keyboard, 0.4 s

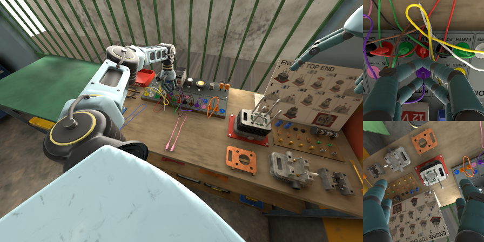R 354 174 273, 0 100 0, -74 0 68, 112, tips 19 -66 131, 19 66 131, -19 66 131, -19 -66 131. L -76 513 613, -1 99 -15, -96 3 29, 0, tips 18 5 130, 19 -7 131, -19 -8 130, -19 9 130. Base. Head 43 54. Camera 1399, 0 81 59, 100 0 0

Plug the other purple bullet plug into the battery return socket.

R> w1 L> r1
